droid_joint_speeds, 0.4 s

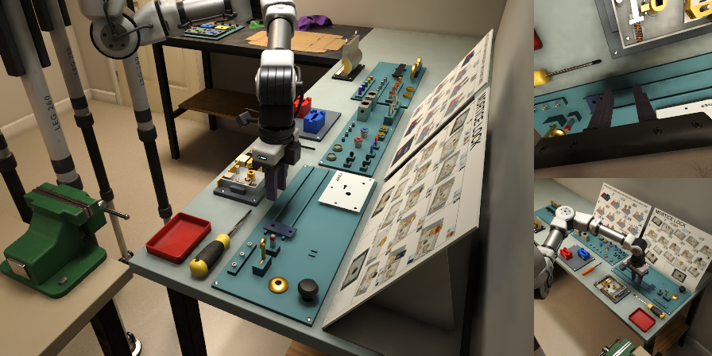R joints -39 101 101 110 83 77 114, 696 -115 51, -1 0 -100, 5 100 0, 31. Torso joints 624. Camera 967 -723 529, -36 75 -56, 91 42 -2

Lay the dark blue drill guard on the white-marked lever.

[0.45, -0.12, 0.05, -0.51, 0.01, 0.02, 0.08, 0.72, 0.000]
